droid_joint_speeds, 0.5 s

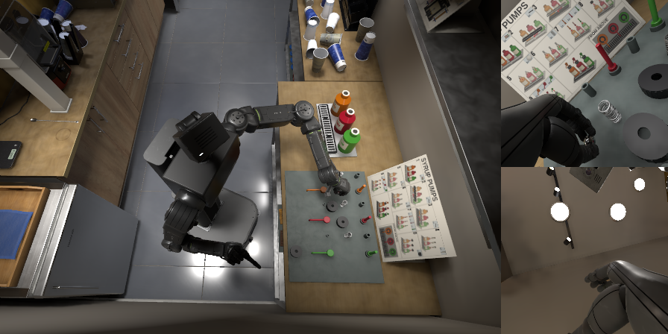R joints -20 14 -2 138 28 50 -29, 353 -245 371, 80 -18 57, -57 3 82, 81, tips 13 -10 103, 18 89 104, 3 90 105, -11 90 102, -24 88 86. L joints 74 47 -93 93 40 -65 80, 597 242 60, 0 -1 -100, -95 -32 0, 9, tips 13 -26 104, 20 -48 106, 6 -49 105, -8 -34 49, -18 -35 44. Torso joints 772. Base. Camera 396 -308 1275, -19 37 -91, 91 42 -1

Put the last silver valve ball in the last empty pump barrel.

[0.00, 0.00, 0.00, 0.00, 0.00, 0.00, 0.00, 0.00, 0.000, 0.000, 0.000, 0.000, 0.000, 0.000, 0.000, 0.000, 0.000, 0.000, 0.000, 0.000, 0.000, 0.000, 0.000, 0.06, 0.17, 0.03, 0.08, 0.10, 0.03, -0.15, 1.00, 0.000, 0.000, 0.000, 0.000, 0.000, 0.000, 0.000, 0.000, 0.000, 0.000, -0.002, -0.002, 0.000, 0.000, 0.000, 0.000, 0.000, 0.000, 0.000]
